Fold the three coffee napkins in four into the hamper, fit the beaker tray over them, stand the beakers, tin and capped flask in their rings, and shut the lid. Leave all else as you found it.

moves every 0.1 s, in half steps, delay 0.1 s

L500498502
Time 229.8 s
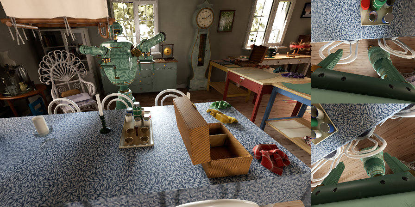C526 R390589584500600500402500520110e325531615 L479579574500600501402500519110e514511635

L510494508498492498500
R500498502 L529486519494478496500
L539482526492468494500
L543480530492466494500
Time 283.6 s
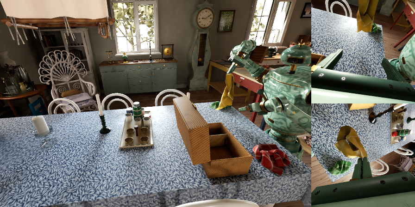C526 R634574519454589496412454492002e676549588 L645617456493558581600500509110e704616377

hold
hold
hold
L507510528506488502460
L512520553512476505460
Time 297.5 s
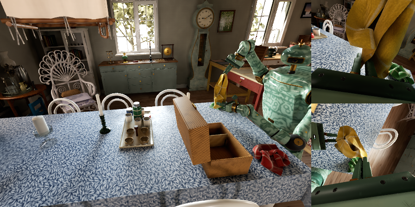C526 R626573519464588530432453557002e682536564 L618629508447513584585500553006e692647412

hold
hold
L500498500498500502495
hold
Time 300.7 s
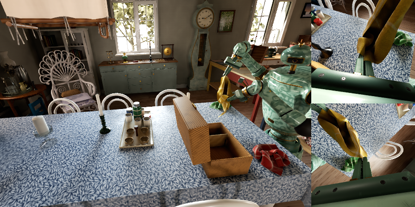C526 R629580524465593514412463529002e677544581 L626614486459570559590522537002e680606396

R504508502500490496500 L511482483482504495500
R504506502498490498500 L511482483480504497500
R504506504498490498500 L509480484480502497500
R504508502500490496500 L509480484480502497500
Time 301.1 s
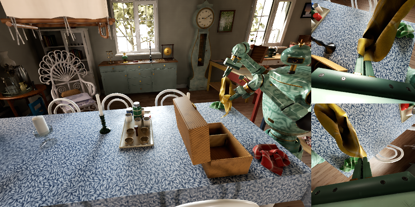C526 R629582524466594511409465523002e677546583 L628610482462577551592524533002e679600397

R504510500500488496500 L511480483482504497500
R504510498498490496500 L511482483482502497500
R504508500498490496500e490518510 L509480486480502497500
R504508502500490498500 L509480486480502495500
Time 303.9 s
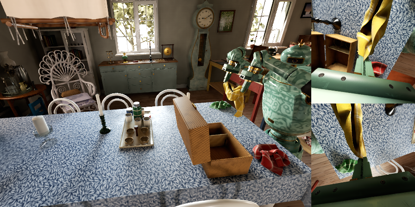C526 R632592523474597498404474492002e671557590 L636592468474597497596526509002e680562408

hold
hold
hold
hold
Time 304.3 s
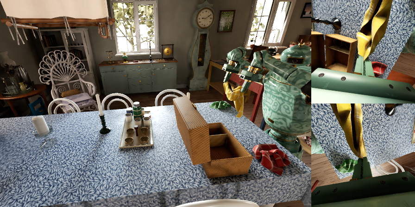C526 R632592523474597498404474492002e671557590 L636592468474597497596526509002e680562408

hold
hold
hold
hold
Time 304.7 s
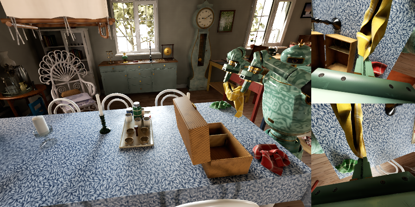C526 R632592523474597498404474492002e671557590 L636592468474597497596526509002e680562408

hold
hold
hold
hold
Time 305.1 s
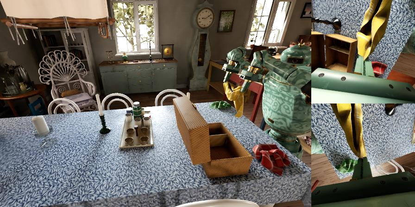C526 R632592523474597498404474492002e671557590 L636592468474597497596526509002e680562408

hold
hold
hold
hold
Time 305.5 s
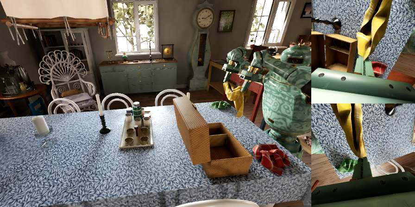C526 R632592523474597498404474492002e671557590 L636592468474597497596526509002e680562408

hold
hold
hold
R486508507500498500500 L486506505
R471514515 L472514509
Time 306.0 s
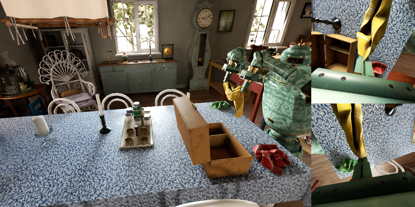C526 R632592523474597498404474492002e670558590 L636592468474597497596526509002e680563409

R461518522 L465518514
R463516522 L465516514
R465514520 L467516514
R465516518 L467514514
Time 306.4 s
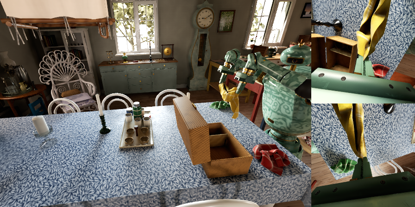C526 R625595527475597498404475491002e669562591 L629596471475597497596525509002e677566412

R463518518 L465516514
R467518518 L468518511e483526521
R481524513 L482524507
R494532504 L494532502
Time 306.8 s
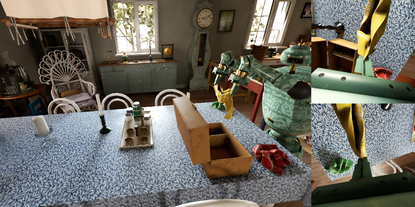C526 R617600531475597498404475491002e667567591 L622600474475597497596525509002e673570418

R502536500 L500536500500502502500
R502536500 L502538500
R502538500 L502536500
R504538500 L504536500
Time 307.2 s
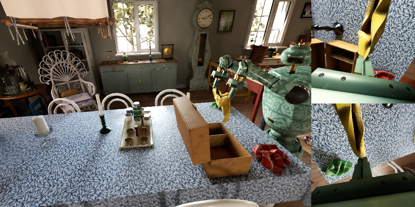C526 R616607532474597498404474491002e666571593 L621607474474596498596526508002e672576416

R514534501 L512534501500500498500
R524532501500498498500 L524532503
R528530503500500496500 L530530503502500498500
R530530503500500496500 L530530503502500496500
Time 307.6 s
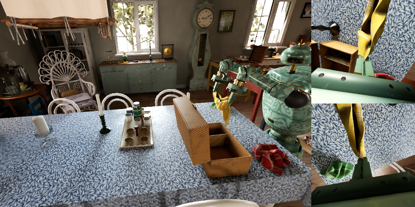C526 R618615532475597498404475491002e666575596 L623615474474597498596526508002e671580414

R530530503 L528532503
R528530505500500496500 L528532503500500496500
R528530503 L528530503
R530532503502500496500 L528530503500500496500
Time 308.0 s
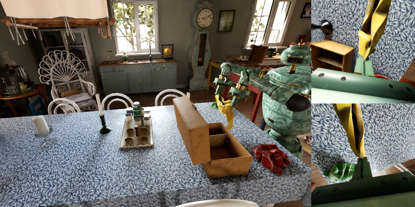C526 R625623533478597498403477491002e667579599 L630623475477597498597523509002e672584411

R530532503 L528532503
R530530503500500496500 L530532503502500496500e502524490
R534528502494498494500 L534530502508502496500
R538528504486498491500 L538528502514502493500
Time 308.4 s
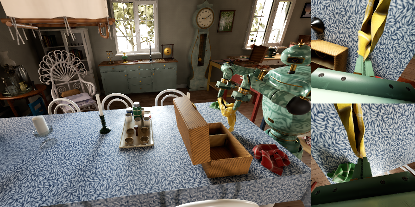C526 R630629533479598498403479491002e667581601 L636629475479598499597521509002e672587409

R542528504483498489500 L542528504518502493500
R542528504483496489500 L542528504518504493500
R542528504484496491500 L540528502518504493500
R542528504484498491500 L540528504518504493500
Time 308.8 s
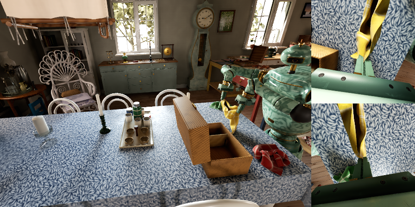C526 R639635534486598487402485491002e671587608 L644635476483598510598516509002e675595402

R540526504483498489500 L540528504518502493500
R538524504483498489500 L538524504518502493500
R524516503 L524514503
R510504502496498498500 L510504502
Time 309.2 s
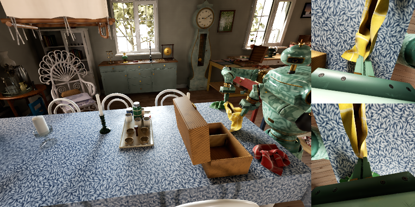C526 R648642535494596474401491491002e677594616 L653642477489596525599510509002e680604395

R502500500
hold
hold
hold
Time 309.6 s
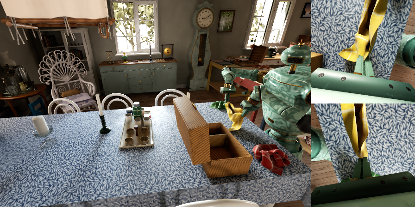C526 R648642535494596473401491490002e678594616 L654642477489596525599509509002e680604396

hold
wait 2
R510510500506500498500 L510512502496500496500
R520522501512502495500 L520524503492500492500
R524528501512502495500 L522530505490500492500
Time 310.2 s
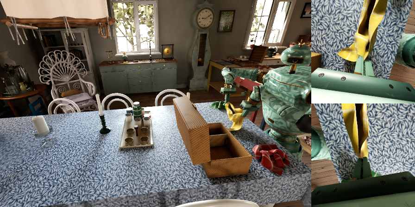C526 R650644535495597476401493490002e677594616 L655644477491597523599508509002e680604396

R524528501512500497500 L524528505490500492500
R526528501514500495500 L524528505490500492500
R526528501514502495500 L522528503490498492500
R524526501512502495500 L522528505490498492500e489510519
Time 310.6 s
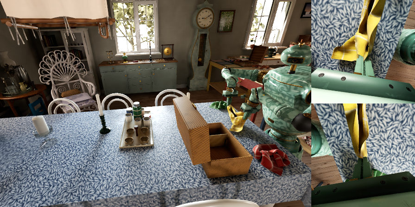C526 R655650535498599485400497491002e675595613 L660650478496599515600503509002e678604399

R524528501512500495500 L524528505490500492500
R524532501510500498500 L524530505490500494500
R524534501508500500500 L524534503492500498500
R524534501508500502500 L524536503492500500500
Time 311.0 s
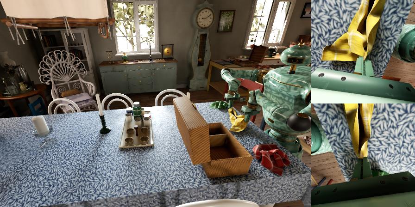C526 R660657535501600493400500491002e672596610 L664657479500600507600499509002e676606403

R524534501508500502500 L524536503492500500500
R524536501508500500500 L524536505492500498500
R524532501506500500500 L522532505494500498500
R516520501504500500500 L514520501
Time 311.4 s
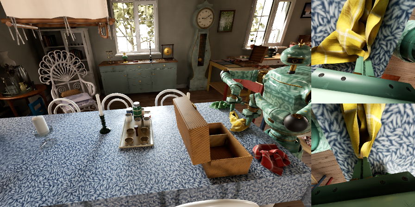C526 R665665535500600499400500491002e670600607 L670665480500600502600500509002e675609406

R506506500 L506506500498500500500
hold
hold
hold
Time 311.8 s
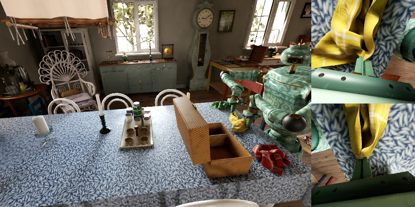C526 R666667535500600500400500491002e669601606 L671667480500600500600500509002e674610407

R500498500500500502528
hold
hold
hold
hold
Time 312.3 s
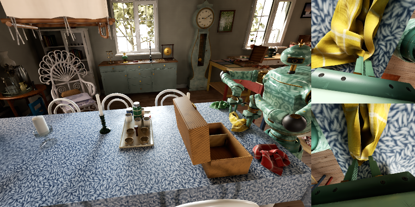C526 R666666535500600500400500491030e669601606 L671667480500600500600500509002e674610407

R502500500
R500496500
R496472500
R492446498
R490434498
R488434497500500500540
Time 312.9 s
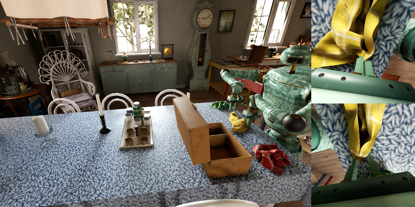C526 R664659535499600500400499491030e669597606 L671667480500600500600500509002e674610407

R477442489496498498540
R467452479492496498540
R463458476492496498527
R461458474492496498500
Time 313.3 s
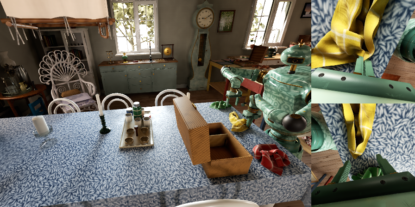C526 R658646531500600496401500489090e669589605 L671667480500600500600500509002e674610407

R461458476490496498500
R463458476490494500500
R463458476490494500500
R461458474492496498500
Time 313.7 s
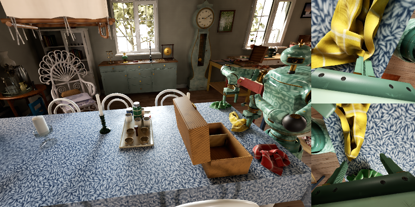C526 R649637526502599489401500485090e667586602 L671667480500600500600500509002e674610407

R461458476492496498500
R465460478490496500500
R479474485
hold
